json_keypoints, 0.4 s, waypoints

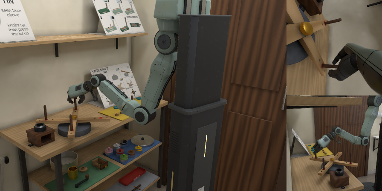R 676 220 950, 64 -24 -73, 43 90 9, 13, tips 20 33 149, 21 78 150, 8 53 85, -14 48 79. Base. Camera -822 855 1504, 75 -59 -30, -61 -79 2
{"arm": {"points": [599.3, 248.2, 1037.9, 668.4, 204.8, 948.4, 682.7, 234.4, 951.2], "thumb": [19.8, 33.5, 148.7], "index": [20.7, 78.5, 150.4], "middle": [8.3, 52.7, 84.5], "ring": [-13.6, 48.3, 78.5]}, "base": [0.0, 0.0, 0.000]}

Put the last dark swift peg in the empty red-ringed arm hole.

{"arm": {"points": [569.0, 254.9, 1086.0, 636.8, 209.5, 996.5, 651.7, 238.4, 999.1], "thumb": [19.8, 33.2, 148.6], "index": [20.7, 79.4, 150.4], "middle": [7.9, 52.5, 89.2], "ring": [-13.6, 48.5, 78.7]}, "base": [-0.1, 0.0, 0.000]}
